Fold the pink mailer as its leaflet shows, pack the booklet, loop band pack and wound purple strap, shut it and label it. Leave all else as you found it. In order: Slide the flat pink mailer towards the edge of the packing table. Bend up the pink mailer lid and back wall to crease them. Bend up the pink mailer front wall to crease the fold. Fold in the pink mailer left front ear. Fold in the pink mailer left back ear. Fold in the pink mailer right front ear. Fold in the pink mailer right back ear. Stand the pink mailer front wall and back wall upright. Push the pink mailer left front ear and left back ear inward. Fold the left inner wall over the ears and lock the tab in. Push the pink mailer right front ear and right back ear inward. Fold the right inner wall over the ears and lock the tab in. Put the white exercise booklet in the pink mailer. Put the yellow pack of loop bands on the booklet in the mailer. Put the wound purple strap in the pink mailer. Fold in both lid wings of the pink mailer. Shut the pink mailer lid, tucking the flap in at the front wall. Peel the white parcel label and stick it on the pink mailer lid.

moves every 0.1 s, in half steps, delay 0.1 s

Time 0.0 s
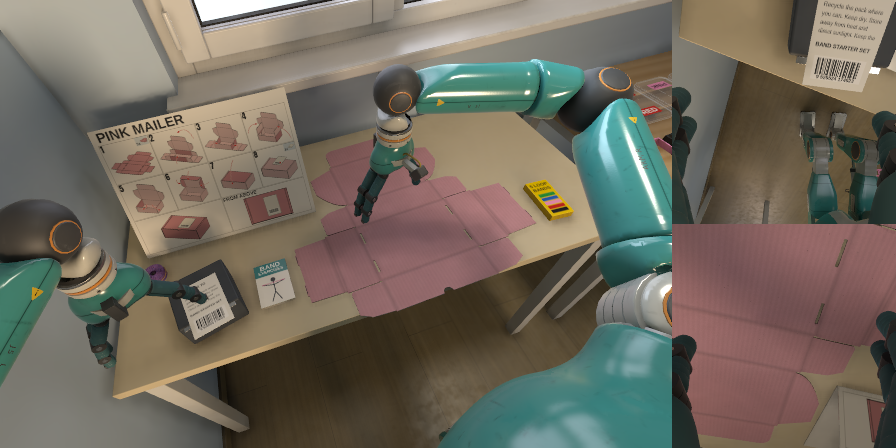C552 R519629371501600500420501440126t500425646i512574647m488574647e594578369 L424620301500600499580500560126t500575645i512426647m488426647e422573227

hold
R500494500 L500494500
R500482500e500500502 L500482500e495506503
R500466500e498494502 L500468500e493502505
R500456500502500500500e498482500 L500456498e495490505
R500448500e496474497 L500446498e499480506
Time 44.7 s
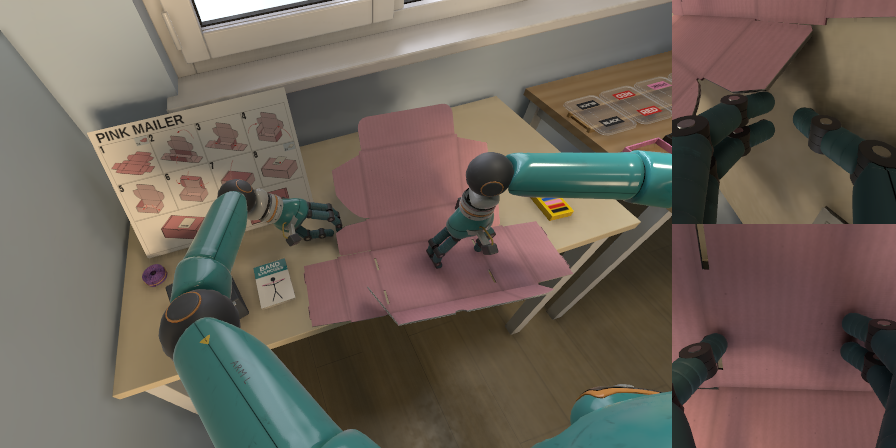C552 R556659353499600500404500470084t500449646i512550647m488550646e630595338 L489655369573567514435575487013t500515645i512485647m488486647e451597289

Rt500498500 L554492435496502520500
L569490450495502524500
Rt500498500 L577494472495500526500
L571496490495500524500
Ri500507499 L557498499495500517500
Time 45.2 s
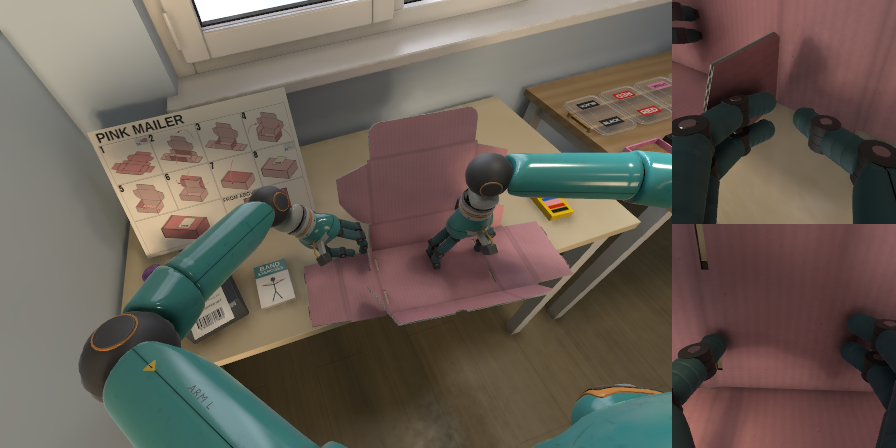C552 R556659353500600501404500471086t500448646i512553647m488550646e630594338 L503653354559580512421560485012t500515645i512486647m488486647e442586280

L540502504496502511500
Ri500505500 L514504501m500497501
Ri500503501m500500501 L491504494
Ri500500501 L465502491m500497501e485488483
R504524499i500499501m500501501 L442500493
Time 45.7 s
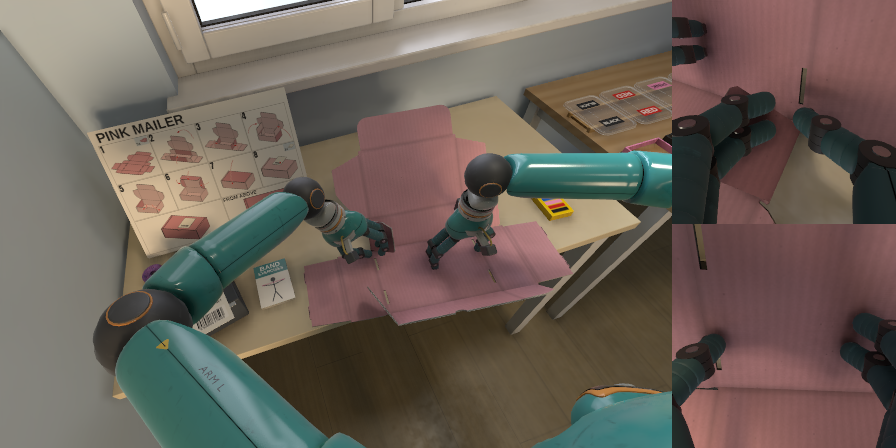C552 R556659353500600501404500471088t500448645i512557646m488550646e629594338 L510653353551586510416552484013t500515645i512486647m488486646e444585284

R507520497498502500500t500499501i500498501 L422494495500500502500
R507512495498504500500i500497501 L409486494499500506500t500503500i500497500m500496500
R511496488498508502500i500496500 L419474488498500510500t500512500i500488500m500489500
R514474480497512504500t500500501i500494500 L442460482498500512500t500520500i500480500m500481500
R520444473498512508500t500501500 L479448471497500516500t500525500i500475500m500476500
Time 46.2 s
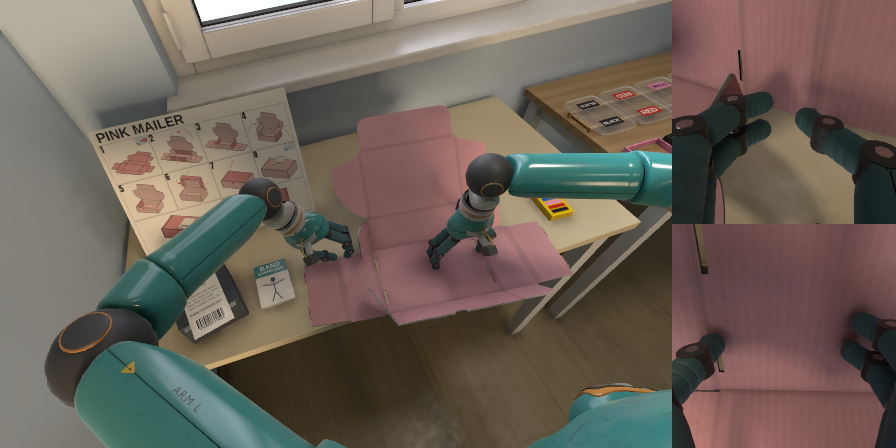C552 R557658352500600500404500473089t500447646i512555647m488551647e631595338 L490650350548587509414549484021t500519646i512482647m488481647e439580276

R525426468498510512500 L516442462494500521500e493448484
R536424464495508515500t500501499 L554446462493500525500
R547432460494504519500 L584452468495500527500
R555450458494500519500 L602472478493500527500
R561466459496500520500 L608486489492500529500
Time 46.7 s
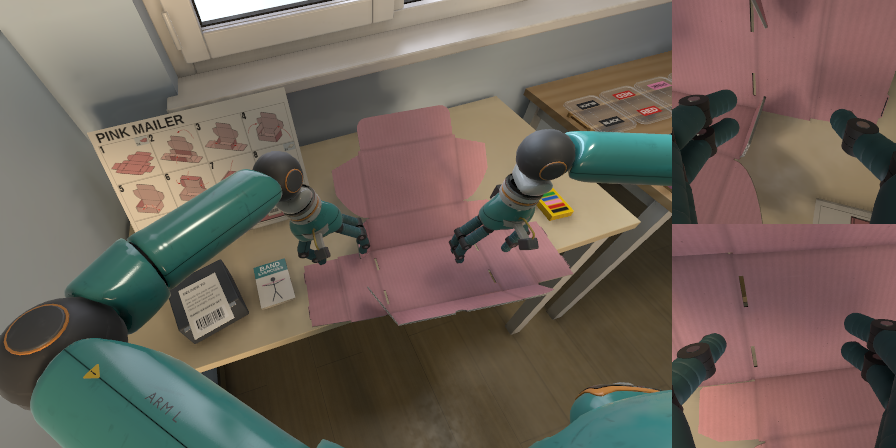C552 R565641344488599498403487482086t500448646i512551647m488551647e647589336 L497636341529596506406530483069t500544646i512458647m488458647e439569276

R567484458496500520500 L604512498493500527500e568506597
R572494457494500519500 L597538505495498526500e579514595
R572500457494498519500 L580562510496498520500
R567504458496498518500e601478430 L562574508497500514500
R562512457496500518500e590472426 L540576506498500510500
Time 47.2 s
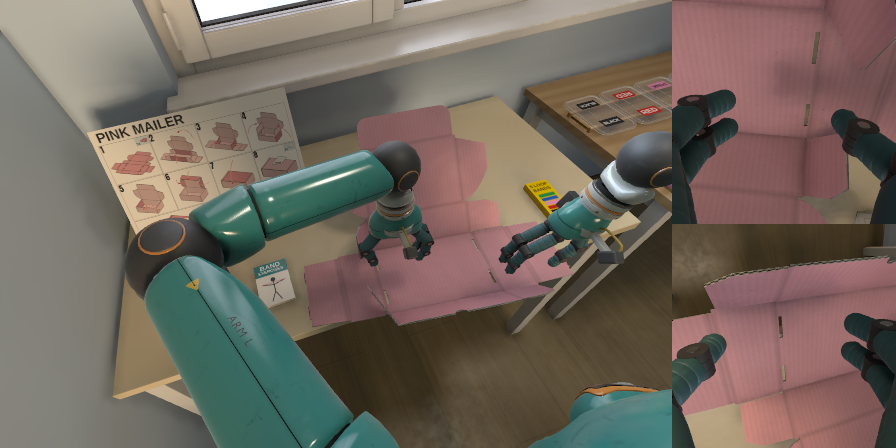C552 R583636332469595494407469482086t500448646i512551647m488551647e674587324 L522641341505600501402505481069t500544646i512458647m488458647e457572300

R556520456496500518500e578470424 L526570505499500506500
R547534456496500518500 L514558503
R539546457495500515500 L504546501
R528552463495498513500 L498534500
R520554473498498510500 L500524500
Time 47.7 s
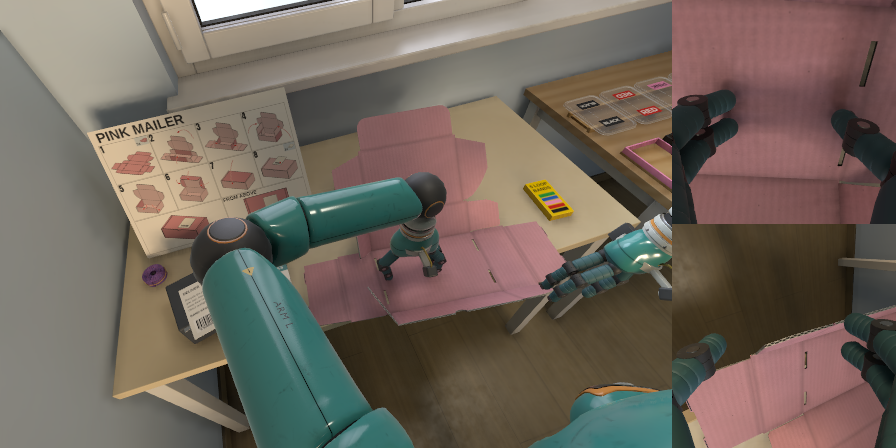C552 R596642320454588491413453484086t500448646i512551647m488551647e694580304 L529658342500600499402500481069t500544646i512458647m488458647e466582306

R511554484499500506500 L498524500
R505550493 L498526500m500498500
R502532498 L496526499i500497501
Lm500497501
R499502504 Lt500498501i500496501m500496501
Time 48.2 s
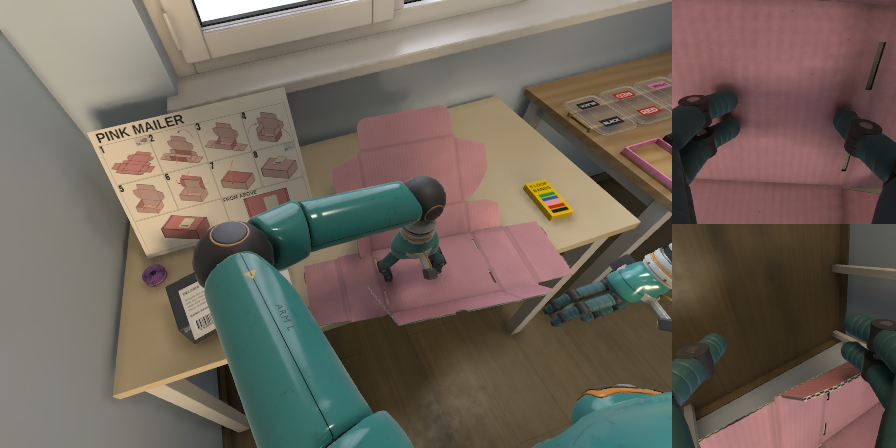C552 R599655315449586490416448484086t500448646i512551647m488551647e697583299 L529659342500600500402500481069t500545645i512459646m488459646e466582306

hold
Li500496501m500496501
Lt500498501i500495501m500495501
R499500504
Li500495502m500495501
Lm500495501
R499500504 Li500495502
Lm500495501
Li500494502m500495501
Lt500498501i500494501
hold
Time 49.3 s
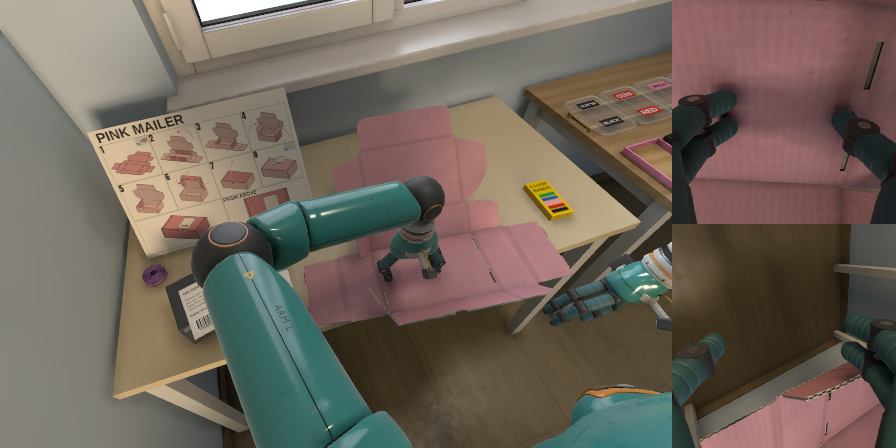C552 R599655315450586490416449484086t500448646i512551647m488551647e697584299 L529659342501600500402501481070t500544646i512458647m488457647e465582306

Li500493501m500495500
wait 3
Li500493501
Lm500499500
Lt500499500i500492501
hold
Lm500501500
hold
Li500491501m500501500
Lm500502500
hold
hold
Li500490501m500503500
hold
Lt500498501i500489500m500503500
Lm500503500
hold
Lm500503500
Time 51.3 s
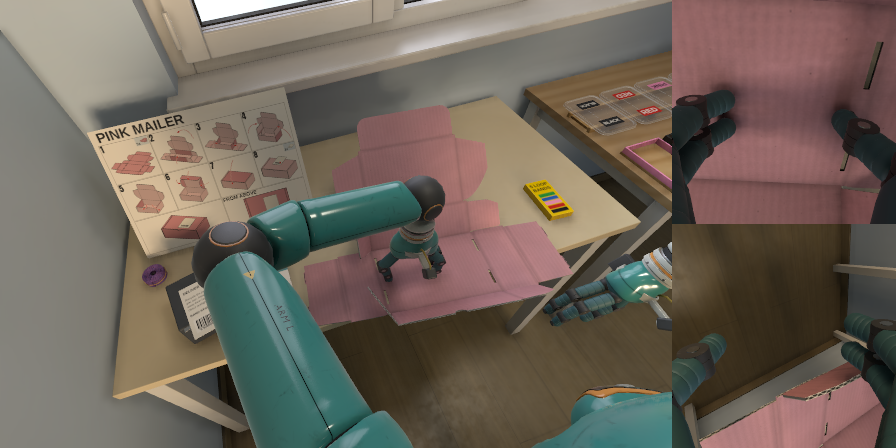C552 R599655315450586490416449484086t500448646i512551647m488551647e697584299 L529659342500600500402500481071t500544645i512456646m488456646e466582306

Lm500503500
hold
Li500492501m500504500
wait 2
R488496542t500508500i500492500m500492500 Li500493501
R476492579t500511500i500488500m500489500
R460490586500500502500t500510500i500488500m500489500 Lm500503501
R449492573t500507500i500488500m500489500
